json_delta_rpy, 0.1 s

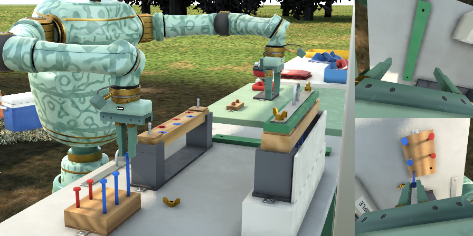R 544 -370 151, 0 1 -100, -98 -21 0, 14. L 600 291 190, 0 -1 -100, 21 -98 1, 110. Base. Camera 1234 -1134 486, -57 79 -24, 81 58 0

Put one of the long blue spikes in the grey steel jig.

{"right": {"position": {"x": 0.7, "y": 8.1, "z": 19.7}, "grip": 0.00}}
